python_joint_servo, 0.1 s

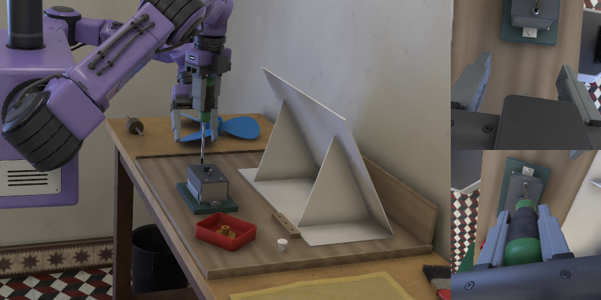R joints 131 -16 64 66 -8 -94 156, 430 160 1044, -1 1 -100, 87 48 0, 30. L joints 110 80 67 115 -35 -80 -42, 436 246 938, -1 -57 -82, -100 2 0, 78. Torso joints 709. Base. Camera 29 -1315 1486, 28 90 -34, 96 -27 7
right.servo_j([2.293, -0.285, 1.110, 1.145, -0.144, -1.642, 2.715])
right.gripper.move(0.030)
left.servo_j([1.912, 1.399, 1.161, 2.009, -0.612, -1.390, -0.731])
left.gripper.move(0.078)
torso.move(0.709)
base.move(0.000, 0.000, 0.000)

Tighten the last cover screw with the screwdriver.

right.servo_j([2.301, -0.285, 1.131, 1.130, -0.142, -1.682, 2.843])
right.gripper.move(0.000)
left.servo_j([1.912, 1.399, 1.161, 2.011, -0.614, -1.388, -0.731])
